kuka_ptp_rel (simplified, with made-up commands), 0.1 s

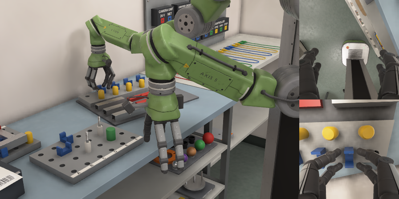R joints 54 39 9 52 137 124 60, 411 -652 53, 0 0 -100, 93 38 0, 31, tips 18 -24 146, 18 24 146, -18 24 146, -18 -23 147. L joints -17 -50 94 72 111 158 -142, 373 109 154, 0 0 -100, 0 -100 0, 126, tips 18 74 147, 18 -74 147, -18 -74 147, -18 74 147. Torso joints 770. Base. Camera 603 868 606, -24 -90 -38, -96 26 -2

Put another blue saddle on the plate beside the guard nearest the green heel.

R: GRIP(21.7)
